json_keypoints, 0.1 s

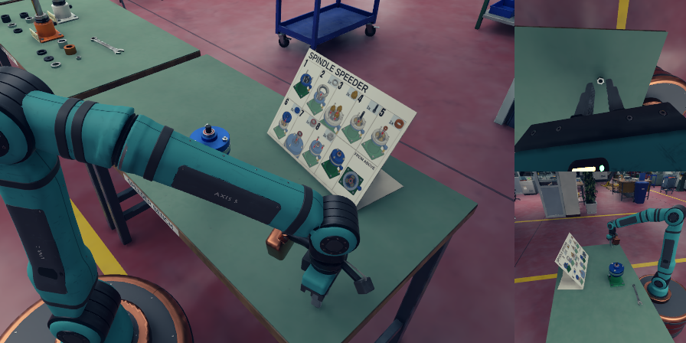R 485 -380 38, -1 0 -100, -93 -36 0, 22. Camera 118 -678 789, 43 61 -66, 82 -58 -1
{"arm": {"points": [486.0, -380.4, 158.3, 505.1, -372.5, 38.2, 465.7, -387.6, 38.4]}}

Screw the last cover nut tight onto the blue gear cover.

{"arm": {"points": [485.2, -378.9, 137.9, 505.7, -371.5, 17.7, 463.6, -387.6, 18.0]}}
